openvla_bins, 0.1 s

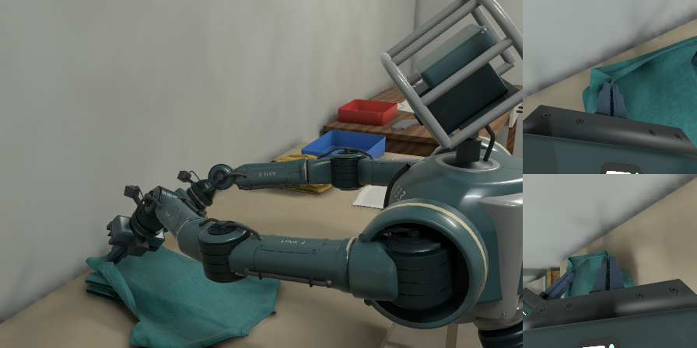R -253 141 1570, -77 64 3, 32 33 89, 3. L -322 182 1432, -60 58 55, 76 21 61, 3. Base. Camera 676, 0 -95 -30

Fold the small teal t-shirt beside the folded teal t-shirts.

128 128 128 128 128 128 3 128 128 128 128 128 128 54 128 128 128
